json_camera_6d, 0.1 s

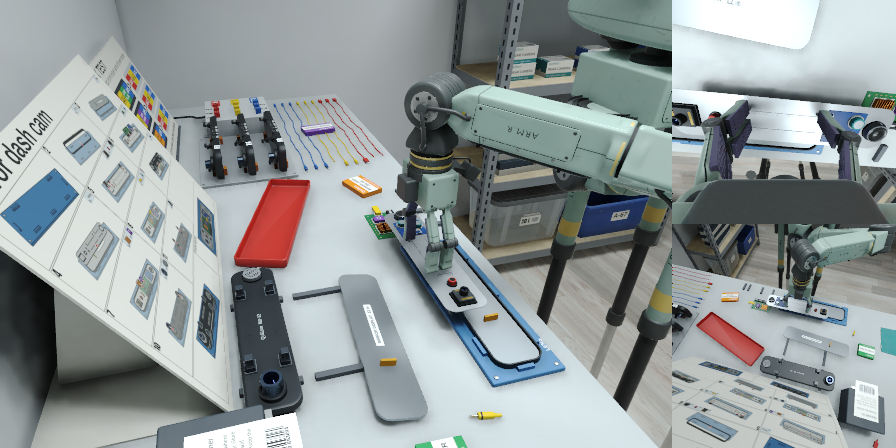R 145 39 794, 2 86 51, -34 -48 81, 85. Base. Camera 507, -2 -86 -52
{"arm": {"position": [0.145, 0.039, 0.794], "rotation": [-0.940, 0.194, -0.280, -0.340, -0.476, 0.811], "gripper": 0.085}, "base": [0.000, 0.000, 0.000]}

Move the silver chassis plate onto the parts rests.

{"arm": {"position": [0.110, 0.017, 0.831], "rotation": [-0.941, 0.189, -0.281, -0.339, -0.482, 0.808], "gripper": 0.079}, "base": [0.000, 0.000, 0.000]}
